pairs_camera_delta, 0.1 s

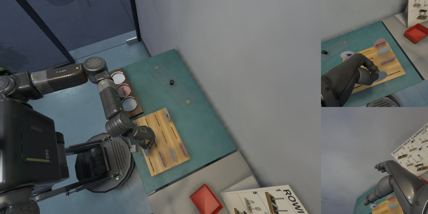R 40 266 337, 4 -86 50, 100 4 -2, 96, tips 15 -12 123, 21 106 124, 4 106 125, -13 107 122, -28 104 102. L -65 189 687, -6 74 67, -87 28 -40, 0, tips 14 -41 124, 23 -52 126, 6 -53 125, -10 -40 59, -21 -39 54. Base. Camera 840, -1 -38 -92

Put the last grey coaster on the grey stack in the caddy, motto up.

R: position x=+0 y=+0 z=+0 | L: position x=-18 y=-47 z=+18 rotation rx=-1.6 ry=-8.7 rz=+2.0 thumb thumb_x=+3 thumb_y=-16 thumb_z=-6 index index_x=-2 index_y=+10 index_z=-4 middle middle_x=+0 middle_y=+7 middle_z=-3 ring ring_x=+0 ring_y=-1 ring_z=-2 little little_x=+0 little_y=-1 little_z=-2 | base forward=+0 left=+0 turn_left=+0.0
